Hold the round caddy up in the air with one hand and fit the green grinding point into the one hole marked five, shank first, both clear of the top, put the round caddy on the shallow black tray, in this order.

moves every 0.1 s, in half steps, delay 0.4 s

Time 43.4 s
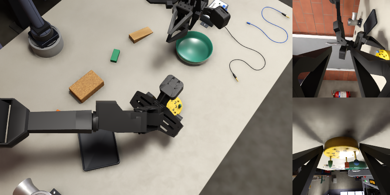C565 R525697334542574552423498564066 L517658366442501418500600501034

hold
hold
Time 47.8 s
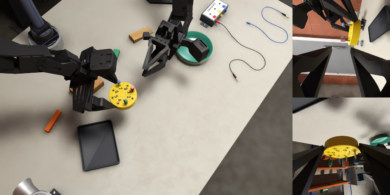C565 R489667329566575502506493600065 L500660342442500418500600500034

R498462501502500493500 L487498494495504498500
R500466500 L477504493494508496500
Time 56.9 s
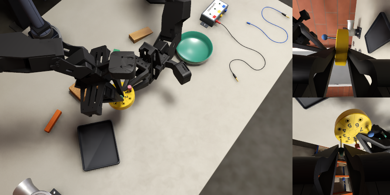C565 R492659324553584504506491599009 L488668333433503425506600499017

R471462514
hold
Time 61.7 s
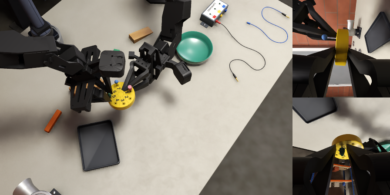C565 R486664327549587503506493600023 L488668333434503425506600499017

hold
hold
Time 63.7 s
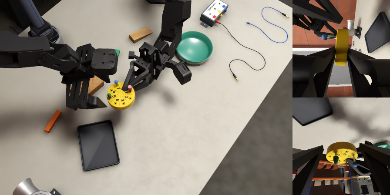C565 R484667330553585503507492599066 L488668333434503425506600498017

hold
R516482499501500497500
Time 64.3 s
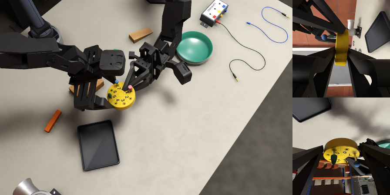C565 R488668330553585502507493599066 L488668333434503425506600498017

hold
R509482501501500496495
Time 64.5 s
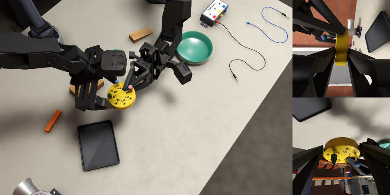C565 R488668330553585503507493599066 L488668332434503425506600499017

hold
hold
R509482501501500496505
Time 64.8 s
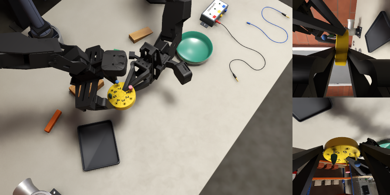C565 R488668330552585503507493599066 L488668332434503425505600499017

hold
hold
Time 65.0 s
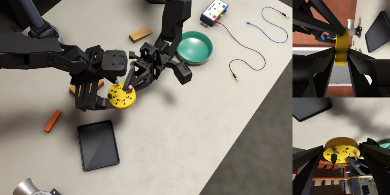C565 R488668330552585503507493599065 L488668332434503425505600499017

hold
hold
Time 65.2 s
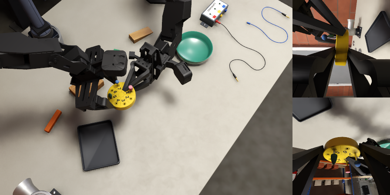C565 R488668330552585502507493599065 L488668332434503425505600499017

R507472502502500493500 L497476499494500500517
R507462502501500491500 L497480499496500499500
R505460502 L497482499
L498480501
L502474506494500500500
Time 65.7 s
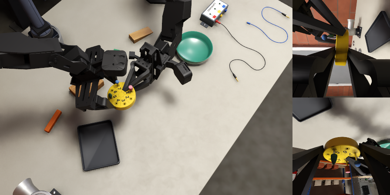C565 R488668330552585502507493599065 L488668332434503425505600499017

R505460502503500490500 L508468512492500501500
L517466524
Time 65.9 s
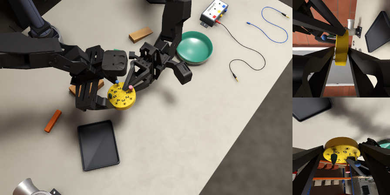C565 R488668329552585502507493599065 L488668332434503425505600499033

L526462531
L531458540
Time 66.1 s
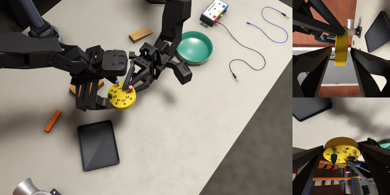C565 R488668330552585502507493599065 L488668332434503425505600499034

L535456545
R501460496 L536456551
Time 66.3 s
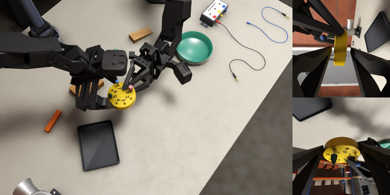C565 R488668330552585502507493599065 L489669333434503425505600500034

R494460487 L538452555492500501500
R485470474503502490500 L531452548
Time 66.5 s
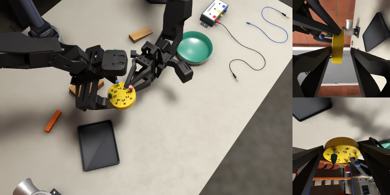C565 R488668330553585502507493599065 L490669336434503425505600500034

R476480460 L526452540
R469490447504504492500 L517456526
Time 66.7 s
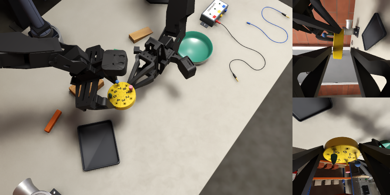C565 R488668330553585502507493599065 L493669339434503425505600500034

R464502438504504494500
R463510435504506494500
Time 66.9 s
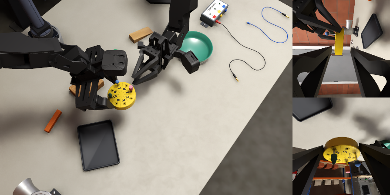C565 R488668329552585502507493599065 L495668343434503425505600500034

R463516435502506495500
R463520436502506495500 L501466504
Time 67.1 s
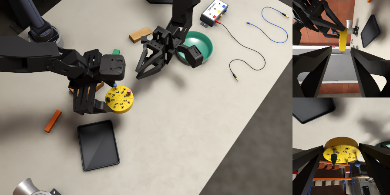C565 R486670326552585502508493599065 L497667346434503425505600500034

R467524440
R472532448501504497500
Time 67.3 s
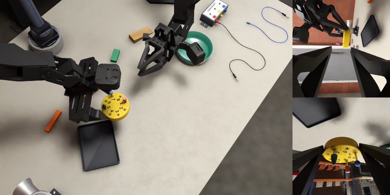C565 R483673321551586502509492599065 L498667347434503425505600500034

R478538459502504499500
R484530472
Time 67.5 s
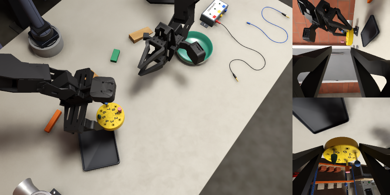C565 R480678316550587501511492599065 L498667347434503425505600500034

R490520482
hold
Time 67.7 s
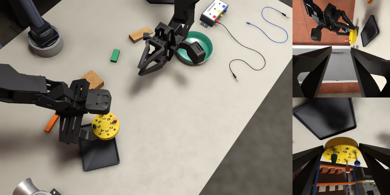C565 R477682312549587501512492599065 L498667347434503425505600500034

R498504494
hold
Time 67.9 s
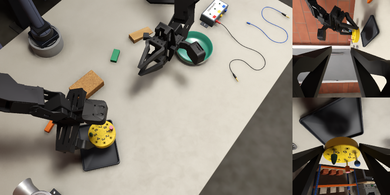C565 R475686309548587501513492599065 L498667347434503425505600500034

hold
R500504500
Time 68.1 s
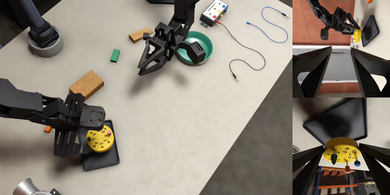C565 R475688307549587501513492599065 L498667347434503425505600500034

R496512501
R492524501
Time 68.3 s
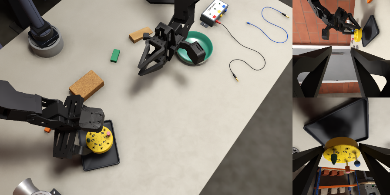C565 R474688307549587501513492599065 L498667347434503425505600500034

R489534499
R492536501
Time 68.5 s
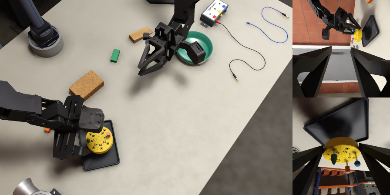C565 R474688307549587501513492599065 L498667347434503425505600500034

R494534500
R498528501500500500500
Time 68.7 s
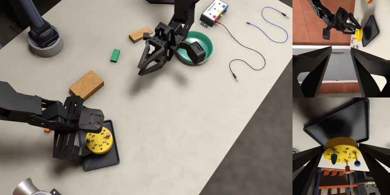C565 R474690307549587501513492599065 L498667347434503425505600500034

R499524503
R501520502
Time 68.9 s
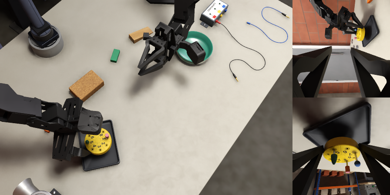C565 R473693307549587501513492599065 L498667347434503425505600500034

R501518502
R501514502
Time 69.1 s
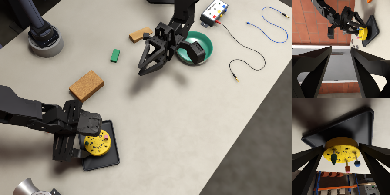C565 R472696307549587501513492599065 L498667347434503425505600500034

R501510502
hold
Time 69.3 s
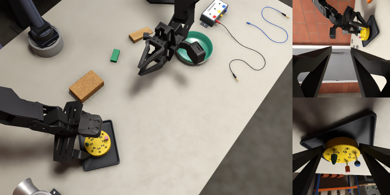C565 R472698307548588501514492599065 L498667347434503425505600500034

hold
R496508501
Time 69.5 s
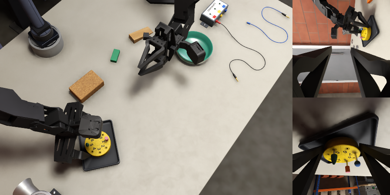C565 R473699307549587501514492599065 L498667347434503425505600500034

hold
R496506501500500500500
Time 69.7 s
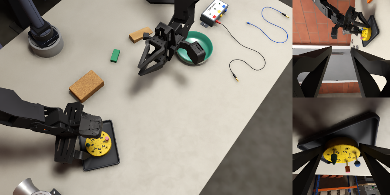C565 R473699307549587501513492599065 L498667347434503425505600500034

R501498502499500498500
R504490501501500496510
R504488501
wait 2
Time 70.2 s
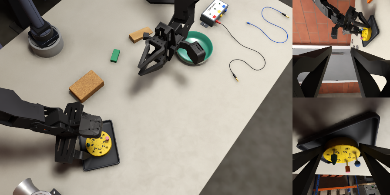C565 R473699307549587501513492599065 L498667347434503425505600500034

R504488501
hold
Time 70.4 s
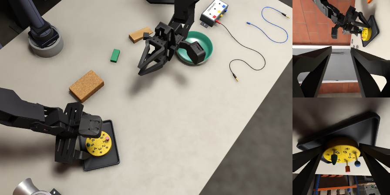C565 R473699307550587501513492599066 L498667347434503425505600500034

hold
hold
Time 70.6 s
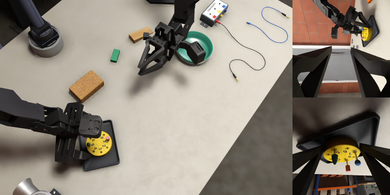C565 R473699307550587501513492599066 L498667347434503425505600500034

R504486501
R501476504
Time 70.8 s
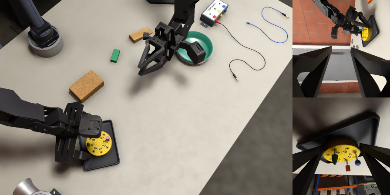C565 R473699307550587501513492599066 L498667347434503425505600500034

R498466505501500496500
R493456504
R491442505
R487420505
R483402506
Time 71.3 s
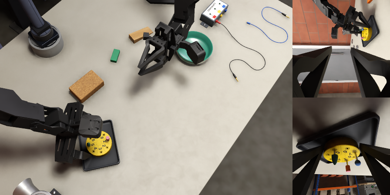C565 R473699307549587501513492599066 L498666347434503425505600500034

R481380506501498491500
R481366506501498489500
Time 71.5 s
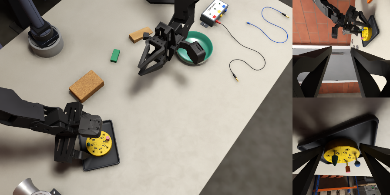C565 R472698307549587500513492599066 L498666347434503425505600500034

R483366506
R486372507
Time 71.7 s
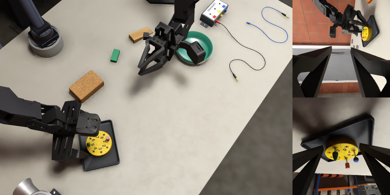C565 R471695307549587500513492599066 L498666347434503425505600500034

R489392506
R493412504
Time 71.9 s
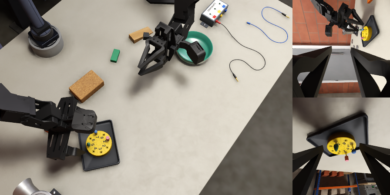C565 R469688308548588500513492599066 L498666347434503425505600500034

R499434504
hold
